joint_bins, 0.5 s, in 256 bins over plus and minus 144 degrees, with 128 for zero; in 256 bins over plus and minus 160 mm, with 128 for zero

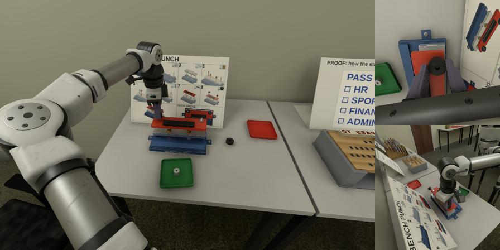R joints -59 111 93 81 69 91 -121, 792 164 115, 0 -1 -100, 99 16 0, 30. Torso joints 494. Base. Head 5 40. Camera 255 7 515, 76 6 -64, 8 -100 0

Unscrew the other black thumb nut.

128 127 127 128 129 128 115 104 128 128 128 128 128 128
